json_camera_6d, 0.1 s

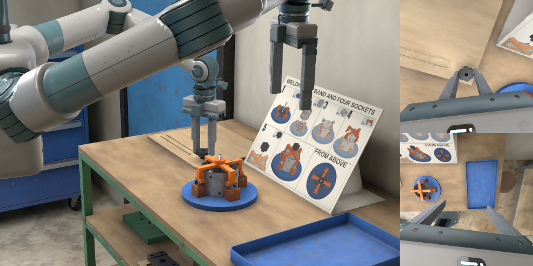R 197 -82 1460, 0 95 32, 35 30 -89, 128. L 12 55 2057, 0 95 32, 82 18 -54, 44. Camera 751, 0 -95 -32
{"right": {"position": [0.197, -0.082, 1.460], "rotation": [0.938, -0.107, 0.331, 0.347, 0.301, -0.888], "gripper": 0.128}, "left": {"position": [0.012, 0.055, 2.057], "rotation": [0.567, -0.261, 0.781, 0.823, 0.184, -0.537], "gripper": 0.044}}

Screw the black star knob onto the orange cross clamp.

{"right": {"position": [0.197, -0.082, 1.460], "rotation": [0.938, -0.107, 0.330, 0.347, 0.302, -0.888], "gripper": 0.128}, "left": {"position": [0.014, 0.022, 2.029], "rotation": [0.478, -0.278, 0.833, 0.878, 0.157, -0.452], "gripper": 0.034}}
